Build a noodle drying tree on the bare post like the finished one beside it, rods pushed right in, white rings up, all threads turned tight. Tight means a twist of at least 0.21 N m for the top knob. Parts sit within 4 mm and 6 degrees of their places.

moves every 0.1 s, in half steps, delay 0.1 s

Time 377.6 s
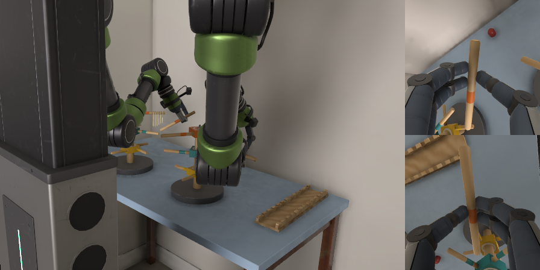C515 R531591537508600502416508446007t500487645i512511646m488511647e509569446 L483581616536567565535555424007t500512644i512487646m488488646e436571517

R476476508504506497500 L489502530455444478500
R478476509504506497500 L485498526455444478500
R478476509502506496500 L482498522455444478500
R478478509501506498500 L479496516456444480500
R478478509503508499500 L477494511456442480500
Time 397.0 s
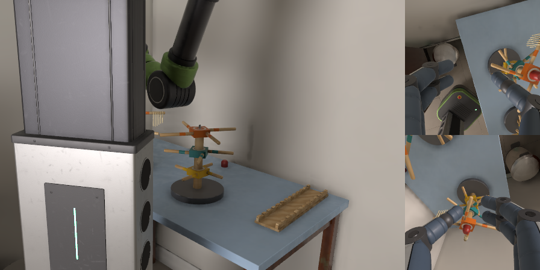C515 R442547583498596529415514449024t500479645i512520647m488520646e479537498 L370538623492596528589494545051t500534646i512467647m488467647e382535529

B556500499
B554499498
B552499498
B549500499
B546501500
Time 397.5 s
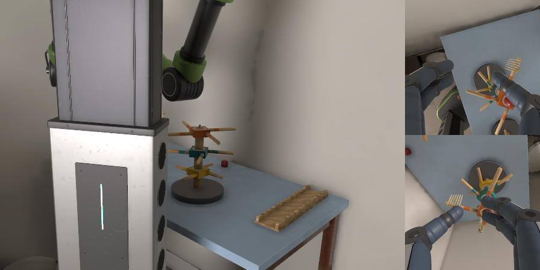C515 R448547613498596529415514450024t500479645i512520647m488520646e484537528 L376538653492596528589494544051t500534646i512467647m488467647e387535559

B541500499
B536500499
B531500499
B525500500
B518500500
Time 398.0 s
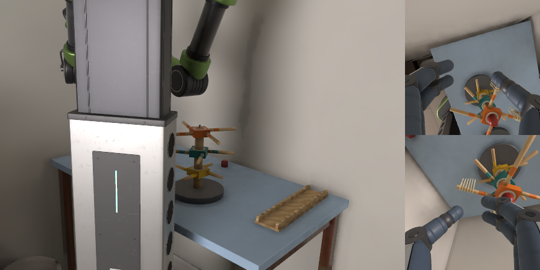C515 R452547633498596529414514450024t500479645i512520647m488520646e488537549 L380538673493596528590494544051t500534646i512467647m488467647e391535580

B512500500
hold
B501500494
B501502483
B502504469
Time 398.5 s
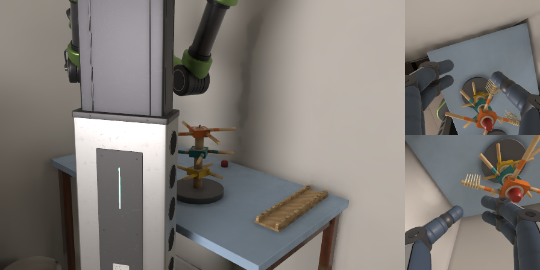C515 R454546637499596529414514451024t500479645i512520647m488520646e489537554 L383538678493596528590494543051t500534646i512467647m488467647e392535586

B503505456
B504506445
B506507437
B506508431
B506508428
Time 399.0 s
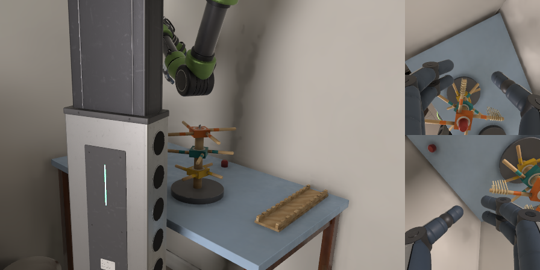C515 R475547638505596529406514469024t500479645i512520647m488520646e493537551 L413538693499596529597494525051t500534646i512467647m488467647e403535599

B505508427
B505508430
B505508435
B504506443
B503505453
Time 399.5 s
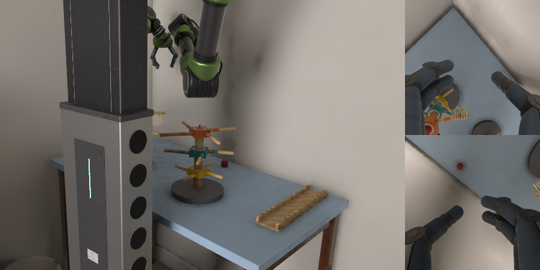C515 R503547633512596527401514495024t500479645i512520647m488520646e497537544 L458538701506596528600494498051t500534646i512467647m488467647e424535614

B503504465
B502503478
hold
hold
R500500496502502501500 L498498495502502501500 B500500500
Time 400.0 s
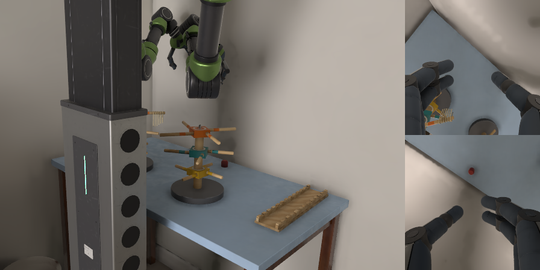C515 R513547629514596526401514504024t500479645i512520647m488520646e499537540 L474538702509596527599494489051t500534646i512467647m488467647e434535619

R506506492506508501500 L504500488507510504500
R513516487512516504500 L511504479514520507500
R521526479521526506500 L515510465523532512500
R529536472529536510500 L516516454530544515500
R533542470535544511500 L518522446535552520500
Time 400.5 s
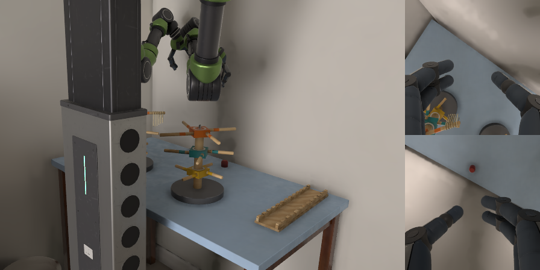C515 R515550628515594532402510516024t500479645i512520647m488520646e500539537 L475540698508593535597501475051t500534646i512467647m488467647e434536616

R537546469537550512500 L518528442539558521500
R538550472536552513500 L520532441539562521500
R540552473536554513500 L520536441538562523500
R541552476536554513500 L519538440538564523500
R541550476538556514500 L519538440537564525500
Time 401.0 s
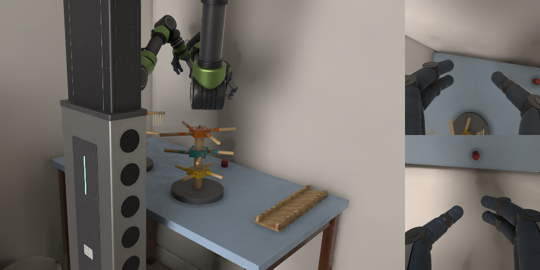C515 R523560622522584549415492552024t500479645i512520647m488520646e503543524 L479546687515582556575527440051t500534646i512467647m488467647e432542600

R543546477535556515500 L515536438537564525500
R541542476535558515500 L513534437534564526500
R540538478533558514500 L511532438534564526500
R539536479532558516500 L510530440531566527500
R540532482532558516500 L507528441531566527500
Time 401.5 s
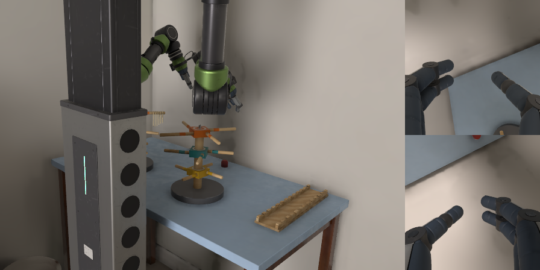C515 R533570618537573558446467577024t500479645i512520647m488520646e505544516 L483554674530569566533557425051t500534646i512467647m488467647e427545584

R539528484530558515500 L507524441530566529500
R538526483530560517500 L504522442528566529500
R538522483530560517500 L504520442527566531500
R536520482529560519500 L503522444525566530500
R536516482527560518500 L505522445525566530500
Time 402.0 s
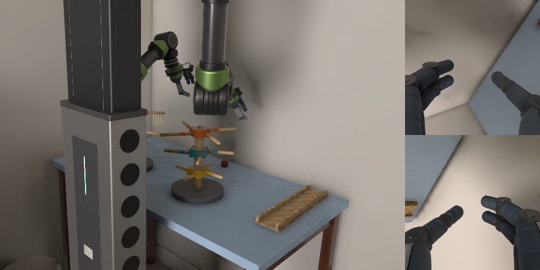C515 R542576615554565553488444582024t500479645i512520647m488520646e505545514 L485559662548564560482575436051t500534646i512467647m488467647e421545572

R533514483526562520500 L506522447523568529500
R531512482524562519500 L506524447522568531500
R528510480523564521500 L509526451520568532500
R525508481523564521500 L511528452520568532500
R521508479523564521500 L514530458520568532500
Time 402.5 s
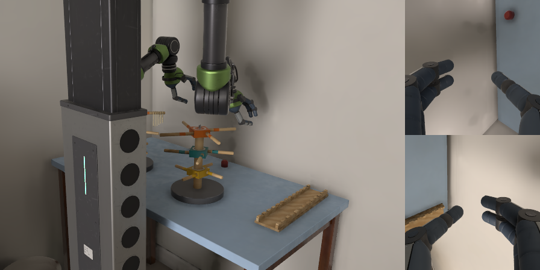C515 R549579611566566537533431565024t500479645i512520647m488520646e507544516 L486565650560567543439573470051t500534646i512467647m488467647e416545566

R521508477522564522500 L517534461518568531500
R517506475522564524500 L522538469518568531500
R515502474522564524500 L527542473518568531500
R511500474522564524500 L531550482520568532500
R509500473521564526500 L537556489520568532500
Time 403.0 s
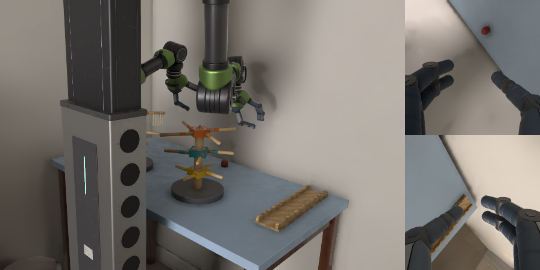C515 R553581605567573515568432527024t500479645i512520647m488520646e509544519 L491574643559577522420557517051t500534646i512467647m488467647e415545567

R508500470518564527500 L543564499520568532500
R508498470520564528500 L550572507520568532500
R506496470520564528500 L557582515520566532500
R505494467520564528500 L564588523520566532500
R503490466519564529500 L569594528519566534500
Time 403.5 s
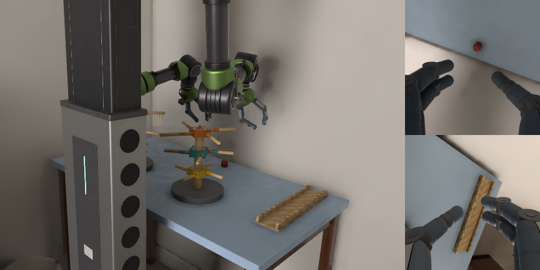C515 R554581599553585497583447480024t500479645i512520647m488520646e511544518 L502590644546589506430532564051t500534646i512467647m488467647e421545574

R503488463521566530500 L572598531519566534500
R503486463521566530500 L573600532518564531500
R502486461522566531500 L572596531517562529500
R502482461522566533500 L565588526514556525500
R502482461522566533500 L557580520512548521500
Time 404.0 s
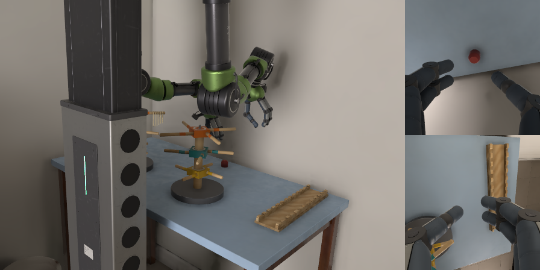C515 R555579591529595491570473434024t500479645i512520647m488520646e511545513 L517612651524597501465508593051t500534646i512467647m488467647e437544585

R501482462520562532500 L546568512508538515500
R500484464519558529500 L532556507505528512500
R500486469515548523500 L521542504504518506500
R499488475513538520500 L511530501503510504500
R499492484508522511500
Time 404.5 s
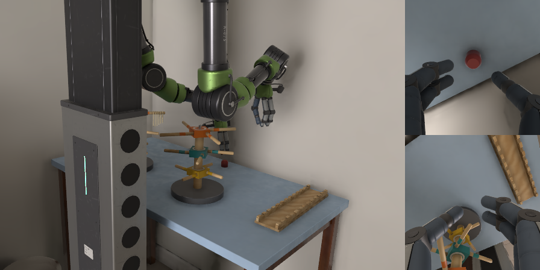C515 R555576584503600498539497408024t500479645i512520647m488520646e508545505 L525625654514599501489500599051t500534646i512467647m488467647e450540593

hold
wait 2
L498500499
hold
R497498501
hold
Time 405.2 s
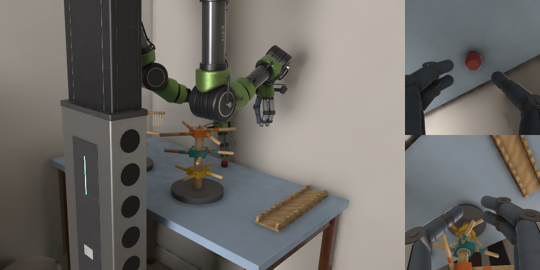C515 R555575583500600500532500405024t500479645i512520647m488520646e506545503 L526627654513599501490500599051t500534646i512467647m488467647e451540593

R497500501
hold
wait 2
L500512500
L504526502500502500500t500495500i500505500m500505500
L505538503t500495499i500504499m500504499
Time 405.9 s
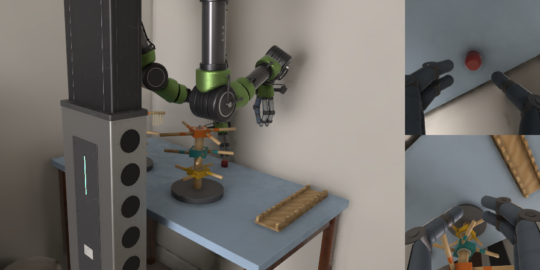C515 R554575583500600500532500405024t500479645i512520647m488520646e506545504 L526628654513599501490500599051t500534646i512467647m488467647e452540594

L505542503t500485496i500512497m500512497
L506546501501500498500t500495499i500504499m500504499
L504546500t500488497i500510498m500510498
L503536499t500505502i500497502m500497502
L503524499m500496501
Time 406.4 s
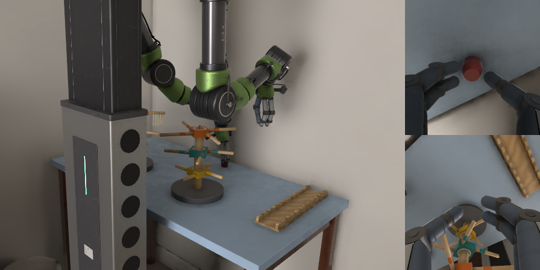C515 R555575583500600500532500405024t500479645i512520647m488520646e506545504 L527637654514599501490500600030t500523644i512476645m488476645e458536598

L501512498t500509502
Lt500504500i500497500
L498500499t500501500
Lt500496500i500505500m500504500
Li500505500
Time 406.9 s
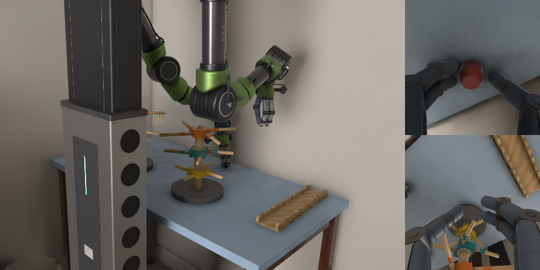C515 R555575583500600500532500405024t500479645i512520647m488520646e506545504 L528641654514599502490500600040t500529645i512472647m488472646e462534600

Lt500495500i500505500m500504500
Lt500495500i500505500m500504500
Lt500495500m500504500
Lt500493498i500506498m500505499
Lt500484494i500513495m500512496
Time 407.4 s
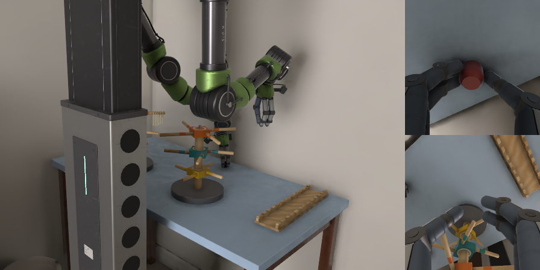C515 R555575583500600500532500405024t500479645i512520647m488520646e506545504 L528641654514599502490500600027t500522645i512479647m488478646e462534600

Lt500484493i500514495m500512496
Lt500486495m500512496
Lt500488496i500511497
Lt500489497
hold
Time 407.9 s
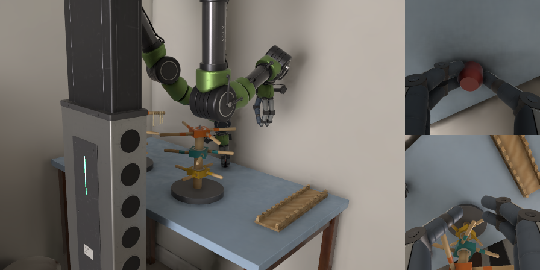C515 R555575583500600500532500405024t500479645i512520647m488520646e506545504 L528641654514599502490500600022t500519644i512481646m488479646e462534600

Lt500489497i500510497m500511497
Lt500490496i500509497m500510497
Lt500490497i500508498m500509498
Lt500491497i500507498m500508498
Lt500492498
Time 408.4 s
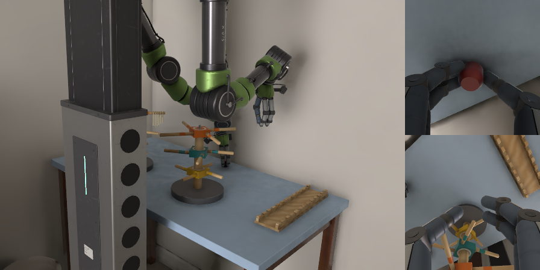C515 R555575583500600500532500405024t500479645i512520647m488520646e506545504 L528641654514599502490500600023t500520644i512481646m488480646e462534600

L497500501
Lt500493498i500507498m500508498
L497498501m500507498
Lt500493498i500506498
hold
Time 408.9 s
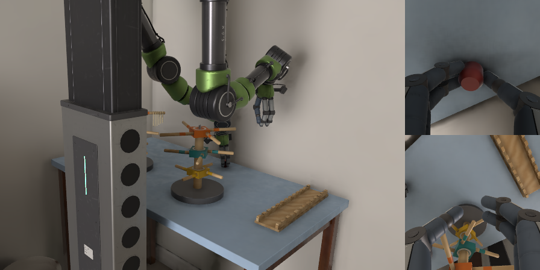C515 R555575583500600500532500405024t500479645i512520647m488520646e506545504 L528641655514599501490500600023t500520645i512481646m488480646e462534600

hold
L498476499t500494498
R496498500500502500500t500499500i500501500m500501500 L498450499m500506498
R487492507497504501500 L500418491
R479486514495508502500 L498396477501500498500
R472480524490512502500i500501500 L496386449503498495500t500492497i500507498m500508497
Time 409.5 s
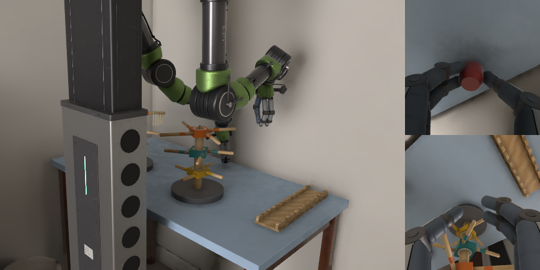C515 R554575583500600500531500405025t500478645i512520647m488520647e506545504 L528634655514599502490500600023t500521645i512481646m488480646e457537597

R465476530489514504500 L491386424504498491500t500490497i500508498m500509497
R464476531488514505500 L484390403504498488500
R467474530490514506500 L478394395504498488500t500489496i500509497m500510497
R471474526490512506500 L475396394502500487500
R473474522493512505500 L475394394502500487500m500509497
